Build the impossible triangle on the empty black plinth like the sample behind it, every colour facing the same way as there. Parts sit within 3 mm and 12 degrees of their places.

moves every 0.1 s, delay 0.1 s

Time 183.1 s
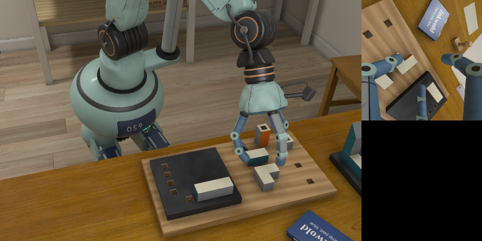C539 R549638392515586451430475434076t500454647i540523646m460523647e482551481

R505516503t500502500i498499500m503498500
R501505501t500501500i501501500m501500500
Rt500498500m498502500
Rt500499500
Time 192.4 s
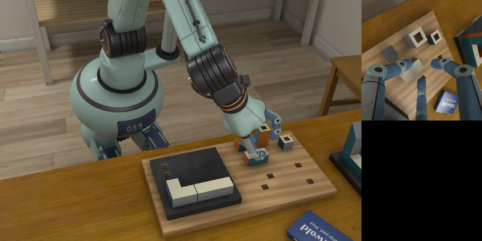C539 R548646410550585516566474430039t500472647i524513647m476514647e481556470

R500517500
R500509500
R500503500
hold
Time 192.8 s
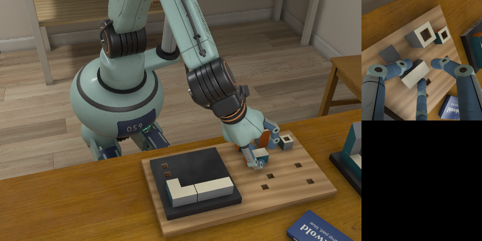C539 R548652410551585516566474430039t500472647i524513647m476514647e483557468

Rt500506500i495498500m505497500
hold
Rt500506500i495498500
Rt500505500i495497500m505497500
Rt500503499i498499499m503498499
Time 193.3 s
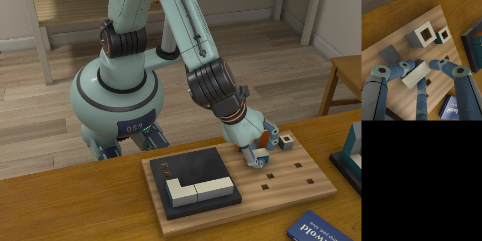C539 R548652410550585516566474430030t500477647i520512647m480512647e483558468

Rt500506497i495497497m507496496
Rt500507496i494496496m509494495
hold
Rt500507497i496497498m508493496
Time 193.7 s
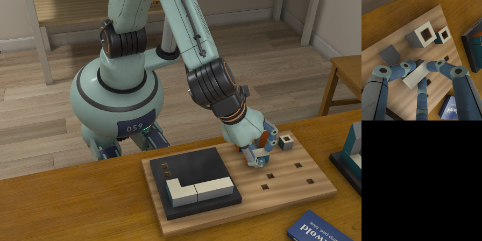C539 R548652410550585516566474430023t500479646i515509644m482512646e483558468

Rt500507498
Rt500506498i498499499m506494497
Rt500505499i499500501m505494498
hold
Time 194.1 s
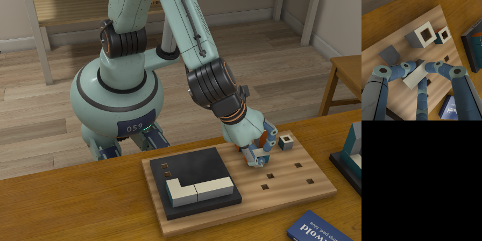C539 R548652410550585516566474430022t500480646i513507643m482512646e483558468

R499495500t500505498i501501501
R497487499i499500500m505493497
R489479497500507500500
R478474493500518500500
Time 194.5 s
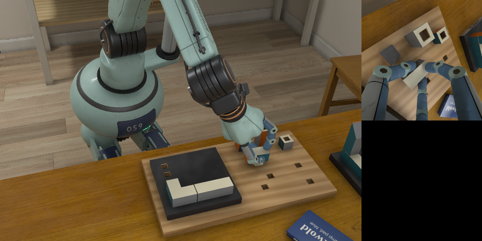C539 R548650409550585516566474430022t500480647i513508645m482512647e482557469

R468474490500528500500m506493497
R459479487500536500500t500506498i499499499
R455486485500540500500i498499499m507492496
R454491485500541501500t500507498
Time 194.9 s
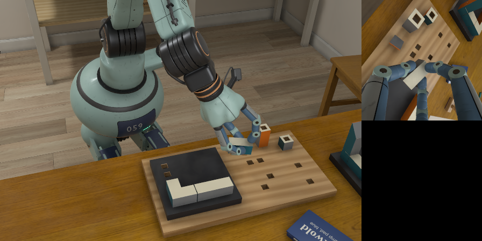C539 R534639404553585496534475409022t500479647i512508644m482512647e474549481

R455494485500541501500t500507497
R455496484499541501500m507491496
R456498484500540501500
R457500484500540500500
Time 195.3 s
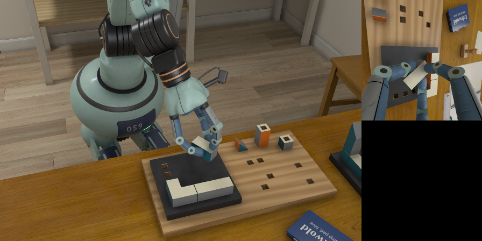C539 R511636395537585463467475409021t500480647i511507644m482511647e469544495

R464504486500534500500
R476509490500523501500
R486510494500514501500
hold
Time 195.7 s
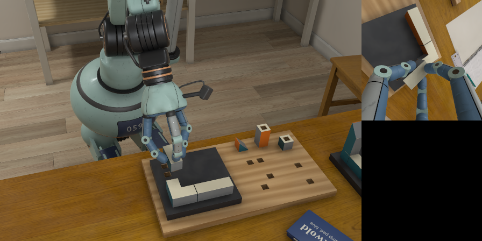C539 R498638390519586452433476430021t500480647i511507644m482511647e469544495

hold
R500501500
hold
R500502500498501499500
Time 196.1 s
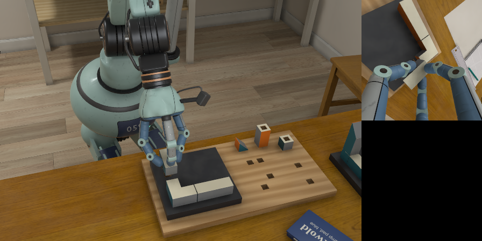C539 R496639389516586451430475433021t500480647i511507644m482511647e469544494

R500506501495501498500i500501500m506490496
R500509501494501498500
R500509501
R500508500
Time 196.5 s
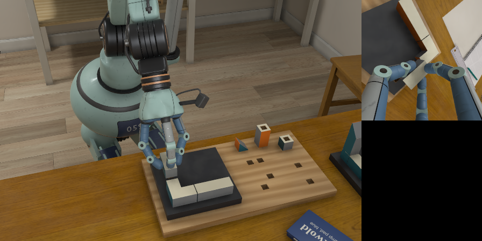C539 R496642389518582446428473436021t500479647i511507644m481511647e469544495

R500507498i499498499m507492496
R500506498
R500504499i500499500m507491496
R501503500
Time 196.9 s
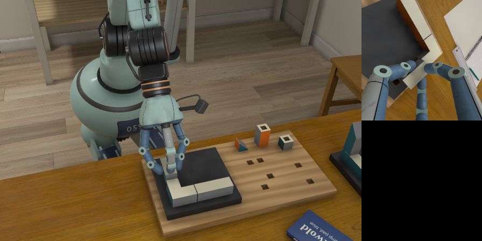C539 R496645389518582445428473436021t500479647i511507643m481511647e470544493

R501505500
R500506500
R499507500
R500506500
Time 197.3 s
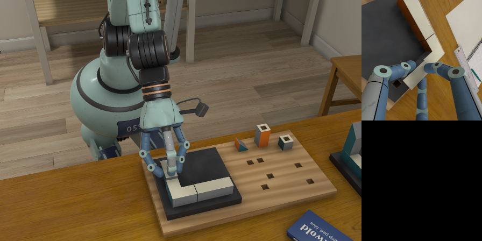C539 R497647389518582445428473436021t500480647i511507644m482511647e470545492

hold
R500501500
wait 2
Rt500504499m503495498
R500500500t500501500m501500500
Rt500498500i502501500m498501500
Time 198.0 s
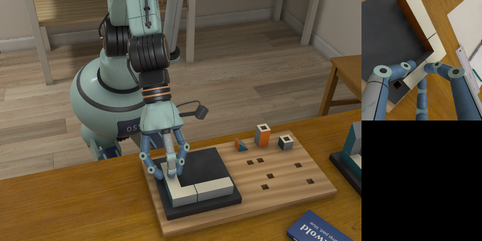C539 R497648389518582445428473436021t500479647i511507644m482511647e470545491

Rt500496500i504502500m496502500
Rt500494499i508505501m494502499
R500498500t500494500i509505502m495502500
R500486500500499500500t500497500i508504502m498501500
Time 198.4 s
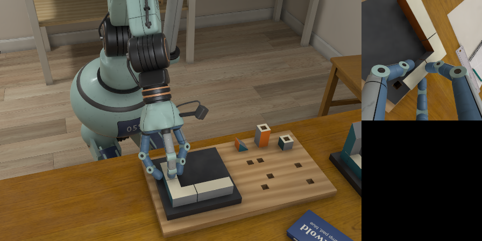C539 R497648389518582445428473436028t500475647i515509644m478513647e470545491

R504475502499496502500t500497500i507504502m498501500
R517475508496483511500
R530481515493469521500i504502501
R536488518492462526500
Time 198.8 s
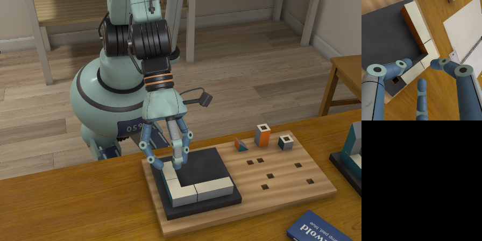C539 R500640390518582445438466429040t500471647i523513646m475515646e469543496

R538493519493459527500
R539496519494458527500
R539498519495458526500
R538500519497457524500
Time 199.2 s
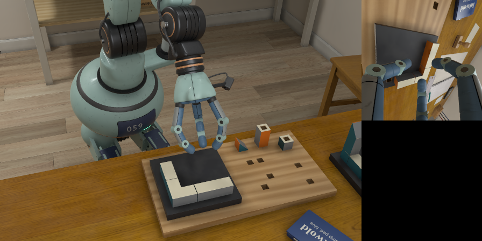C539 R516636399518582446506445417043t500470647i525514646m475515646e467543499

R537500519498457523500
R538500519498456523500
R538501518499456522500
R538502518499455522500
